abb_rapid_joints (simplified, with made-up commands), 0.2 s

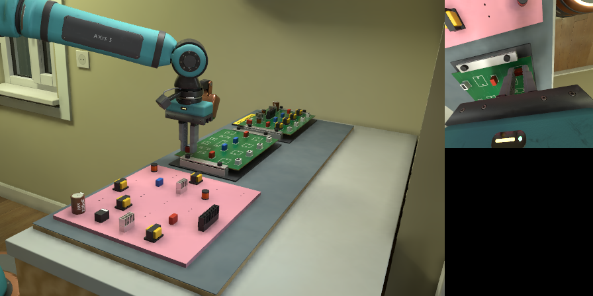R joints -24 -1 104 1 77 -58, 591 245 57, 0 3 -100, -99 15 0, 17. Camera 975 -674 409, -29 90 -33, 95 32 5
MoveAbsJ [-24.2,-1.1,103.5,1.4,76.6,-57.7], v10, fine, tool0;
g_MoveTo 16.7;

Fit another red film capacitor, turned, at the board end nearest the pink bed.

MoveAbsJ [-24.2,-1.1,103.3,1.3,76.9,-57.6], v10, fine, tool0;
g_MoveTo 0.0;
